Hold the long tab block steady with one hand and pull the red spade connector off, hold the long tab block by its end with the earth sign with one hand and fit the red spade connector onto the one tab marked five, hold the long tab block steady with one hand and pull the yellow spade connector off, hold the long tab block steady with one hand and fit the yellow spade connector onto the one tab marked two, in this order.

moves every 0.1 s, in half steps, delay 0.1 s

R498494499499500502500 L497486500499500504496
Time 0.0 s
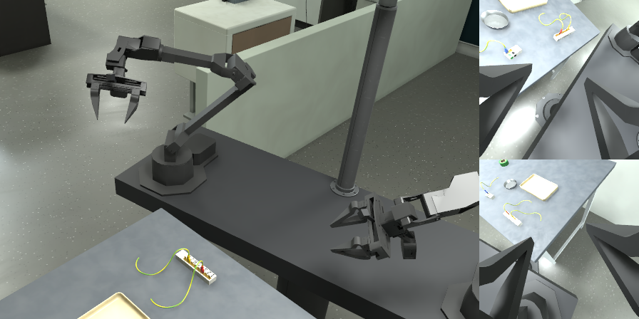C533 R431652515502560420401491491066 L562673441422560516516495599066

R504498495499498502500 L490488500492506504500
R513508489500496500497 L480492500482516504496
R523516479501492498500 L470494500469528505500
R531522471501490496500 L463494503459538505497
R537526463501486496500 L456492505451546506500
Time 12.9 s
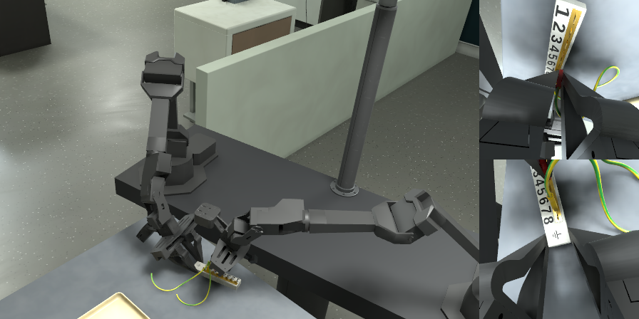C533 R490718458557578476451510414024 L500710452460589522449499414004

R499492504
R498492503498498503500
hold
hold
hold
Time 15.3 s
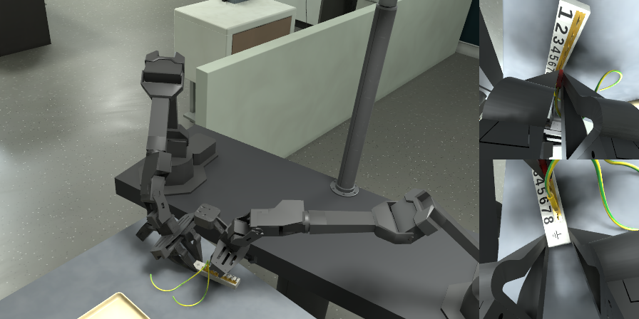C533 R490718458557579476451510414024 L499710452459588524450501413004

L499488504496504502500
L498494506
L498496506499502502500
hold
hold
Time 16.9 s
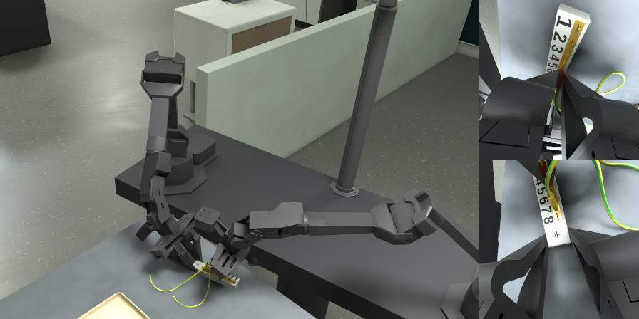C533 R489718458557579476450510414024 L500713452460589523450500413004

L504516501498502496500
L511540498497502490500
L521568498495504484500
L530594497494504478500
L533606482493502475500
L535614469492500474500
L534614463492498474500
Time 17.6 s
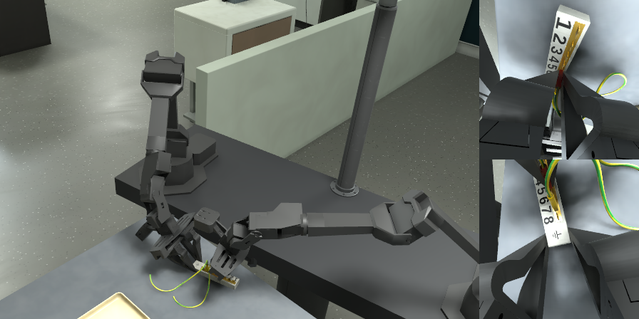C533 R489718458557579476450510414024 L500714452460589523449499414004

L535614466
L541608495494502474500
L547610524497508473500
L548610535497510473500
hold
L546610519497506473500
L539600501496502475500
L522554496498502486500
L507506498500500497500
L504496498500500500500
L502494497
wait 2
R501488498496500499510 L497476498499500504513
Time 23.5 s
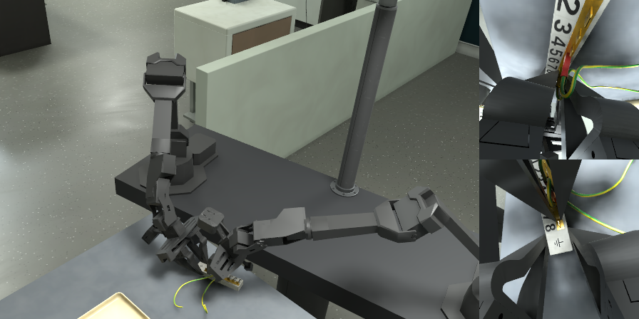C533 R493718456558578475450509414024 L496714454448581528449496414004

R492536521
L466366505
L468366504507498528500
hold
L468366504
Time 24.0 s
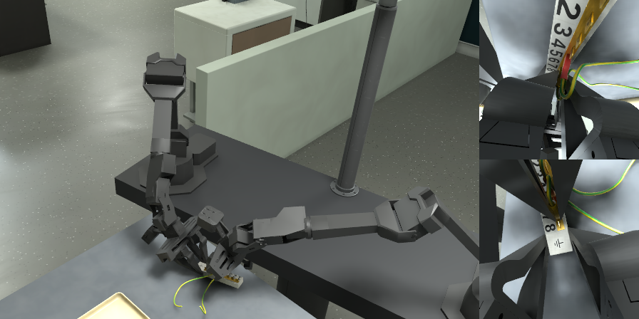C533 R493718456558578475450509414024 L496713454448581528449497414004

L468366504506498526500
L470366503
hold
hold
L469366502506498526500
hold
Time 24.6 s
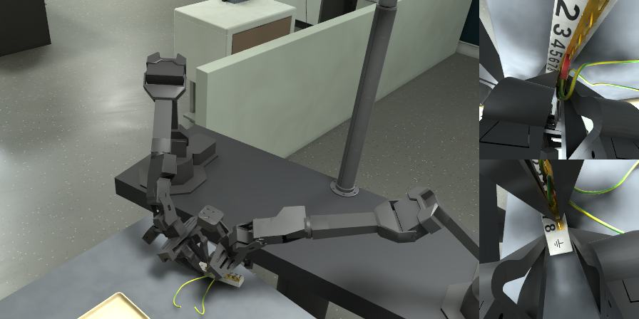C533 R494718456558578475451509413024 L496713454449581529448497414004

hold
hold
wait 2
L474394501504498522500
L482418501501498518500
L487438501502500514500
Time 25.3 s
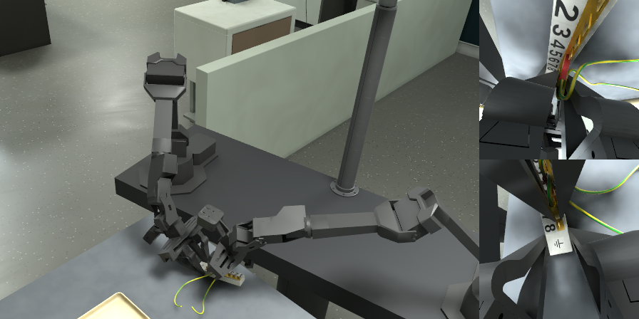C533 R494718456558578475451509413024 L496712454450581529448498415004

L490454500500500510500
L493456500501500508500
hold
L493456500
hold
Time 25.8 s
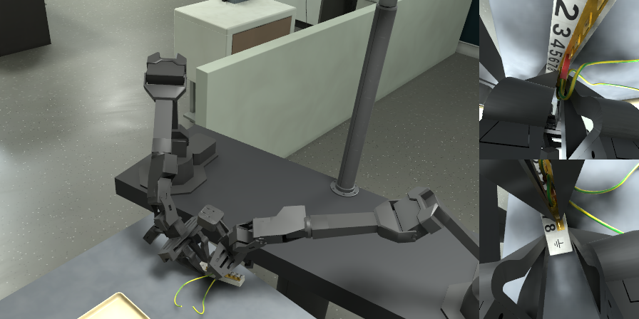C533 R494718456558578475451509413024 L496713454450581529447498415004

R485536521
R491526516506500505500 L491456499
R499514512502498504510 L491462499
R501500506499500502509 L497484498499500504500
R503488500497500500500 L501510496500500500500
R503482492497502498500 L506528495498500496500
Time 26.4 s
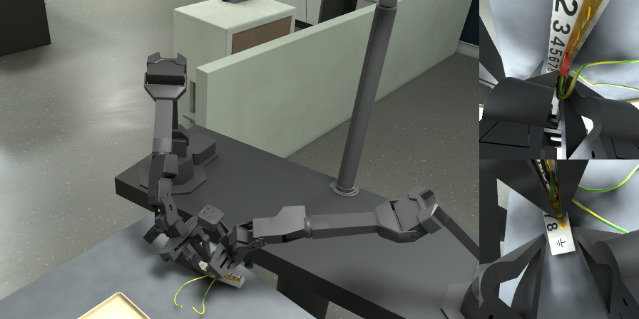C533 R494718457557578476451509413033 L496713454450581529447498415004

R504478491495502496500 L509538494498500496500
L508534496498500496500
hold
R505482489496502499500 L506528495499500494500
R509484487496504499500 L504520495498500496500
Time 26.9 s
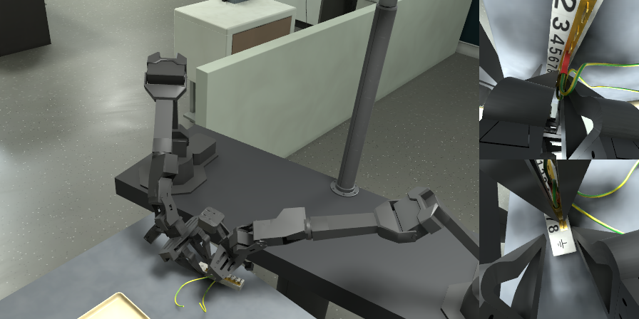C533 R495718457558578475451509414033 L496714454449581529448497415004

R513484485497504498500 L501514496500500497500
R515484483 L498508496
R512484484 L498506496500500500500
R508486486496502499500
R507488488
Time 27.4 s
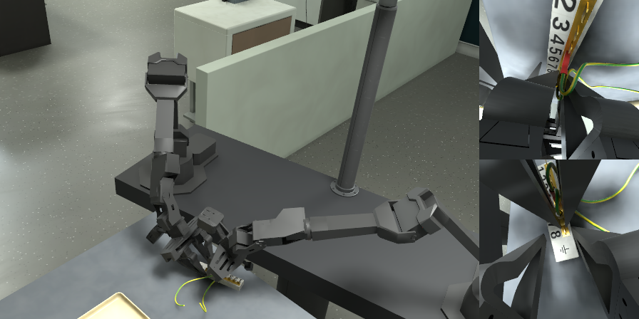C533 R496718456558577475449510414033 L496714454449581529447497415004

L501506496
hold
R503488490496500499467
hold
hold
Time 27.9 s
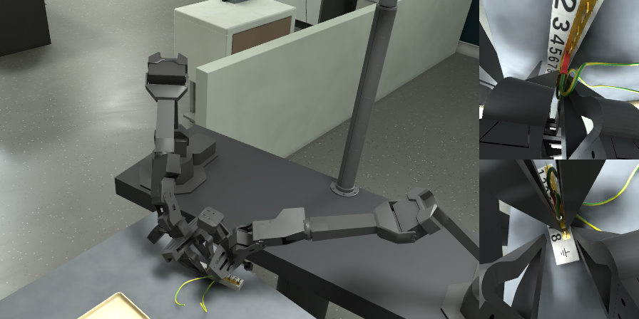C533 R496718456558577474448510415024 L496714455449581529447497415004

hold
R506490492498500499500
R506496495 L500504493
R504502498500498500500 L500502493
R504504498502498501500
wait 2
R501512508503498502500 L491464499500498507500
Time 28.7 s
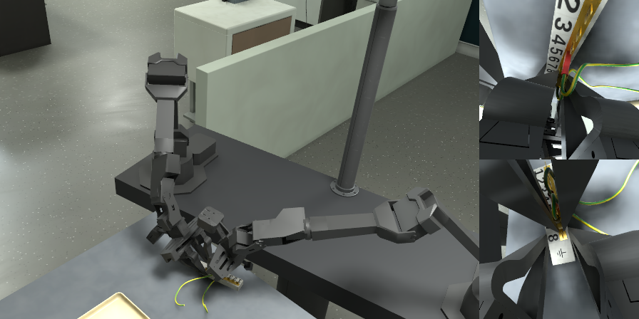C533 R496718456558578474449510415024 L496714455449581529447497415004

R498520516504498505500 L483430503502498514500
R496530522505498506500 L476404505503498520500
R494536525508496506500 L472382507504498525500
R494538525 L470372508504498528500
L465366507506498529500
L465364507
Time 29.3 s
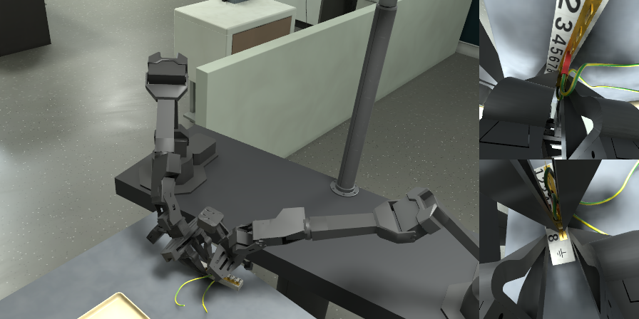C533 R496718456557578474449508415024 L496714455449581529448498415004

L464362506
hold
L466366505
hold
L490424503
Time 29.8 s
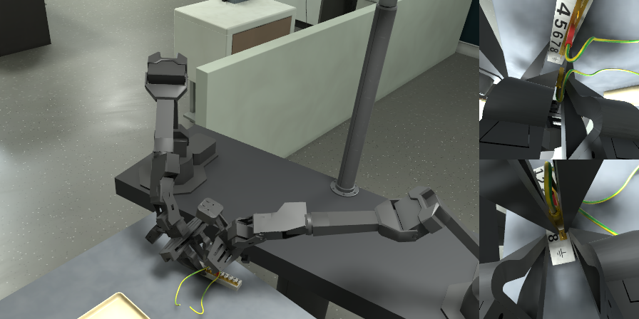C533 R495718456557578473448508415024 L493706455444577530449496414004

hold
R500538527 L493430502502500511500
L494430501
hold
L494430501502502511500
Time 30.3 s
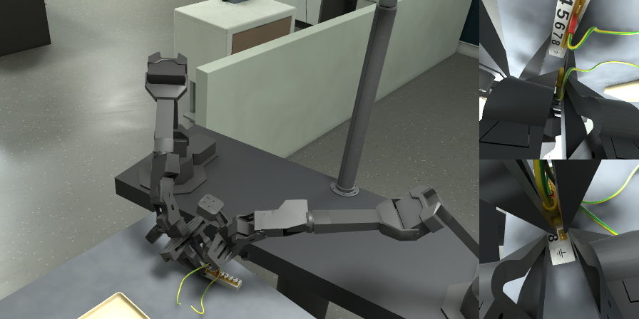C533 R495718456557578473448508415024 L493705455443577530449496414004

hold
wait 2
L491430499
hold
R500536527 L491432499500500510500
R500526520506496505500 L497446498498500503500
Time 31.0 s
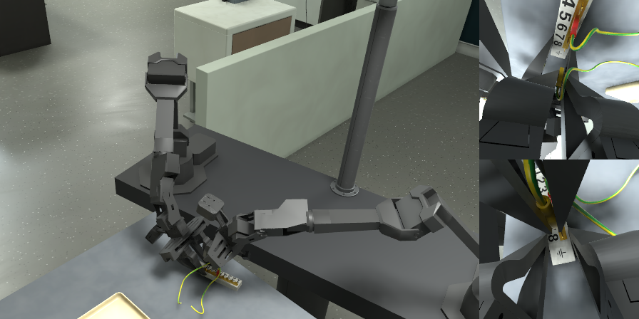C533 R495718456557578473448508415024 L493705456444577531448497415004

R501516513505498504500 L502456497495500496500
R501508508502498504500 L519446487496500499500
R500502503500498503500 L536434477496500505500
R502498501500500500500 L554434467
R502496501 L562432456
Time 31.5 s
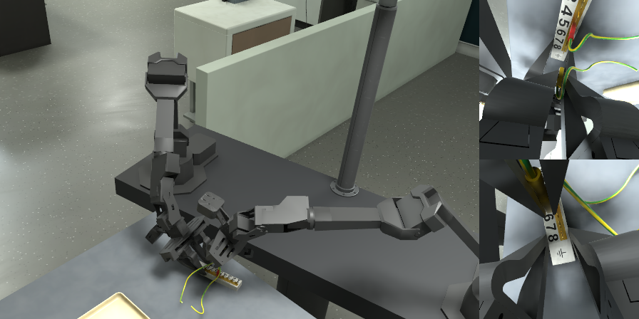C533 R495718456557578473448508415024 L496704455449581530447498415004

L557462455500498510500
R502494501 L547496463
L529526477502498504500
L514540491500498503500
L502524497500498503500
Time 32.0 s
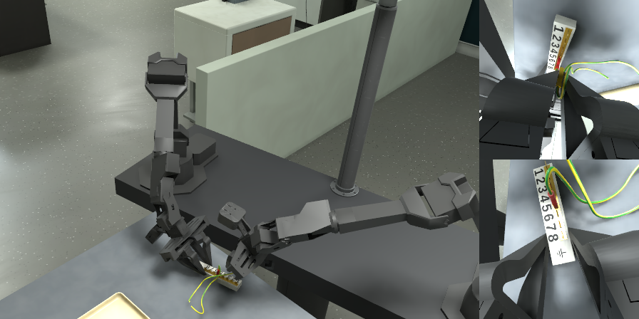C533 R495718456557578473448508415024 L507706447448580529447496416004

hold
hold
L496492502
hold
L496492499502498504500
L496494499502496504500
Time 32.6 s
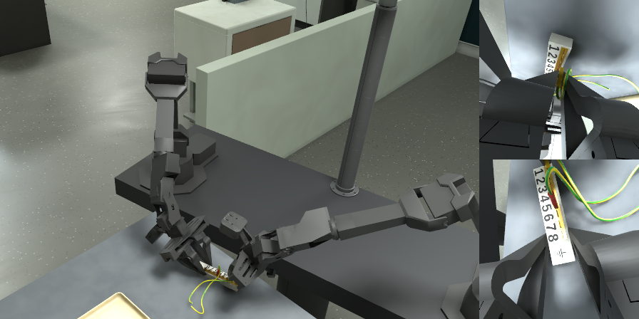C533 R495718456557578473448508415024 L508710447448581529447496415004

L496496499505496504500
L497498500505494504500
L496498502
L497496500503494502500
L496496502503496502500
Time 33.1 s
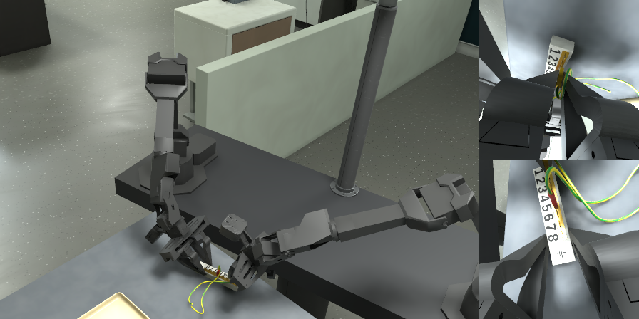C533 R495718456557578473448508415024 L508712447447580529449498414004

L496496502503496502500
L496496502503496502500
R502494501497498500500 L494498501503496502500
hold
hold
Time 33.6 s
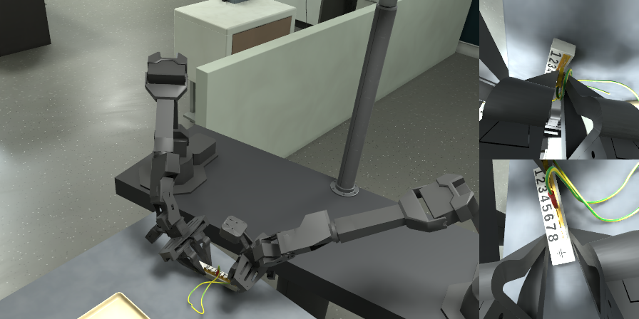C533 R495718456557578473448508415024 L508713447447579529451499413004

L497498500
hold
L499502502
L506520502497504498500
L515544503493510490500
L524570505490514483500
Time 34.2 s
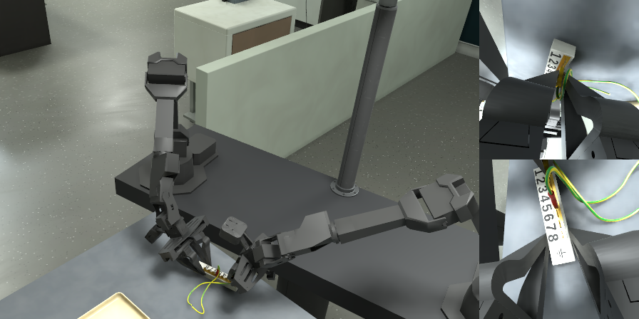C533 R495718456557578473448508415024 L508713447446579529451499413004

L535596503488514476500
L539606491489510475500
L540610479492506474500
L540612472494502474500
L539610474
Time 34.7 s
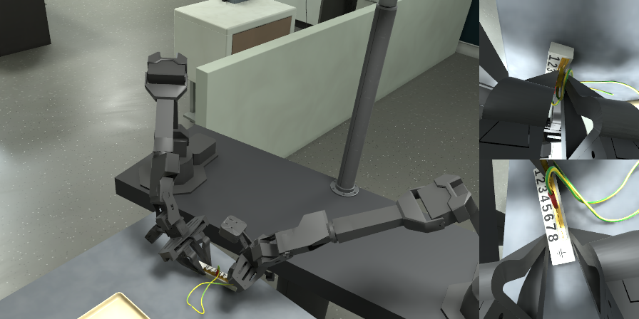C533 R495718456557578473448508415024 L508715447448581528447496415004

L542604496496506475500
L546606521497510473500
L548608530497512473500
L546608531
L544608517497508473500
L538598505498504476500
L520554500498502486500
L502512497500500497500
L498502496
L497500498500500500500
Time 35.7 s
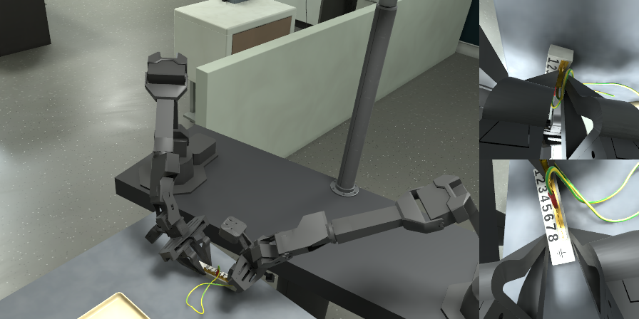C533 R495718456557578473448508415024 L508715447449581528446495416004

hold
hold
L494484498499500504513
L492466497500500507500
R503496500 L499444492
L507420483500498507500
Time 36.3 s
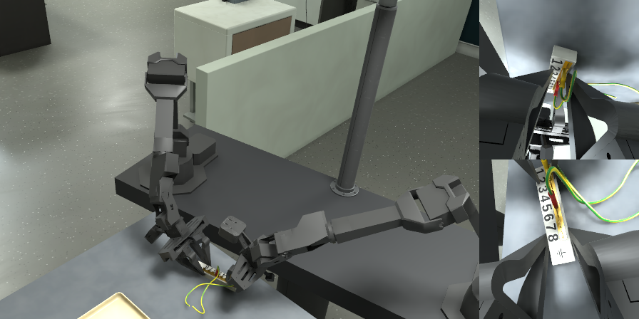C533 R495718455556578473448508415024 L508715448449581529446496416017

R504494501497498500500 L518396479
L528378476
R504490498 L537376473
R504488498496500499500 L548380468499500509507
R505484496 L556384467
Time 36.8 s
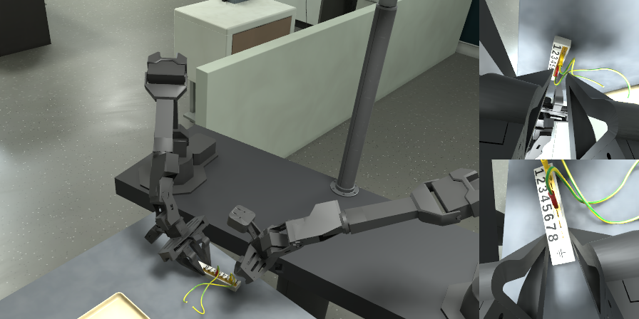C533 R495718455557578473448508415024 L513703444449581528446496416018

R504482495 L560392465500500507506
R497476500496506499500 L555404468
R488470506493512500500 L546420474
R473468513493520500500 L529436484
R461468516493524500500
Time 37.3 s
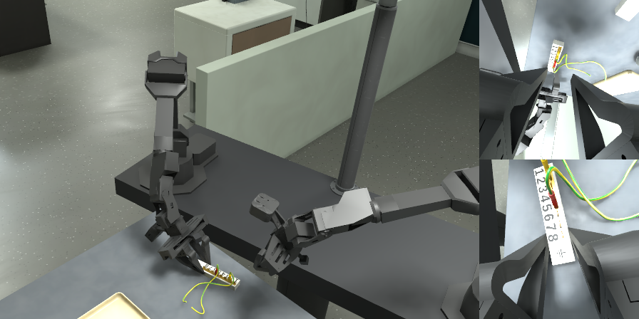C533 R494718457556578471446508416024 L524690438449581528446495416030

R451476519494528498500
R450484521496528499500 L504464501
R458492517494526501500
R468498514494520501500
R480498507
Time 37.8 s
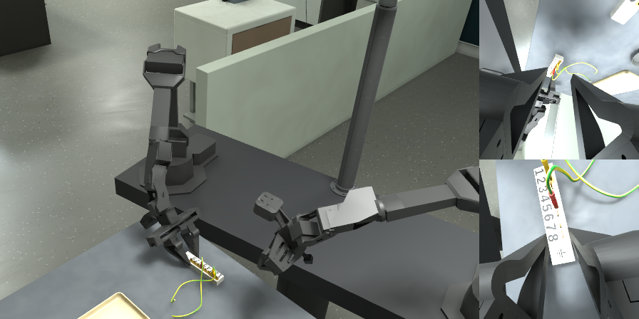C533 R486717462550578462432508427024 L525689437449581528446496416030

R486494502494508501510
R491490499
R491484496
R484474505496502499500
R473462520497500498500
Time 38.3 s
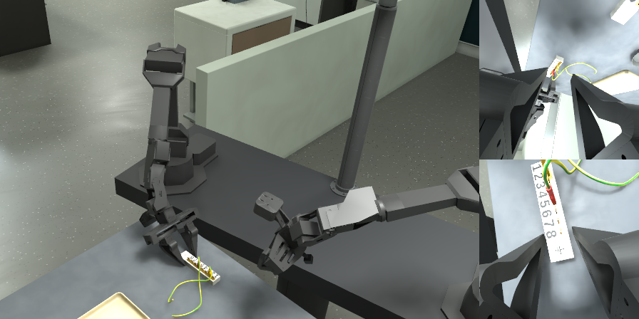C533 R484719463548578460430507429034 L525689437449581528446496416030

R460448535
R453438547
R451426551
R451416551
R453404540496500502500
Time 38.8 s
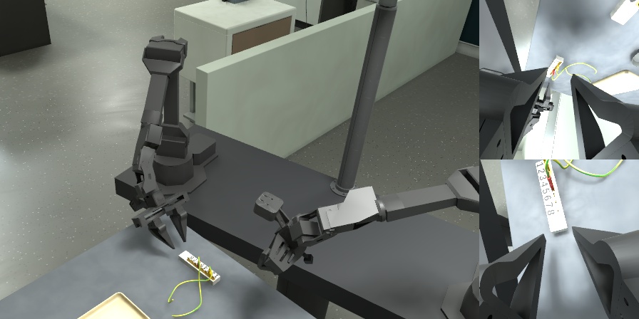C533 R476710470549577460429508430034 L525689437449581528446496416030

R455396531495500504500
R463402520
R472412512
R482438504
R490458500
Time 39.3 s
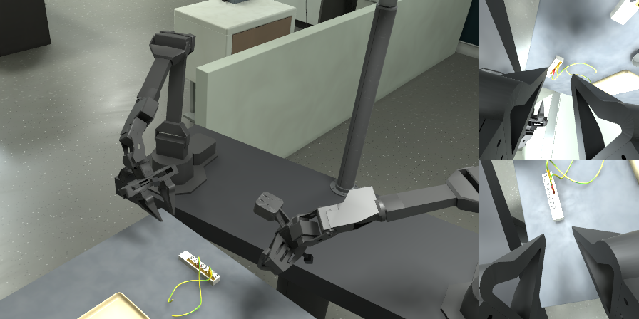C533 R469694477548578460429508430034 L525689437449581528446496416030

hold
hold
hold
hold
hold
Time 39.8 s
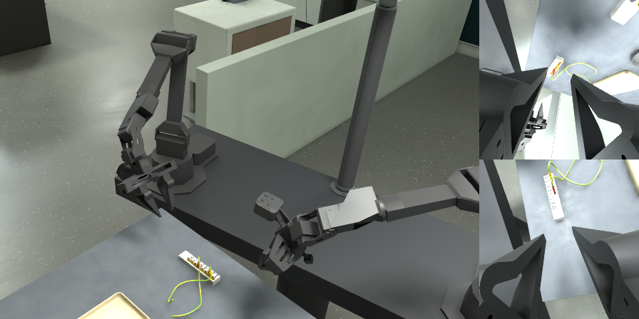C533 R469693477549578460430508429034 L525689437449581528446496416030

hold
hold
hold
hold
hold
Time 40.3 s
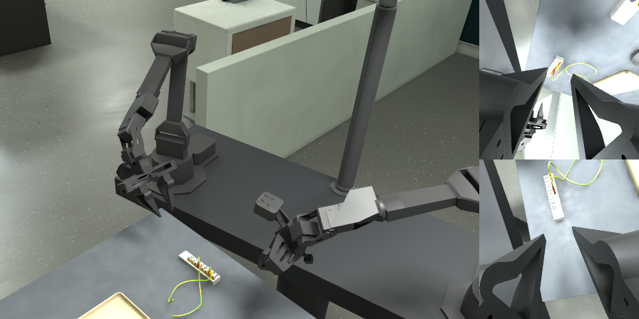C533 R469693477549578460430508429034 L525689437449581528446496416030

done
